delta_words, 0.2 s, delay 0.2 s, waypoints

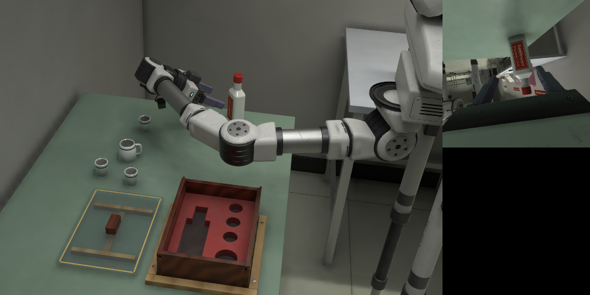R 19 875 1505, 80 50 33, -39 0 92, 82. Base. Camera 993, 3 57 82, 100 -5 0

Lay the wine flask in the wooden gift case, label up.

R right 45 down 20 away 35 B500500500
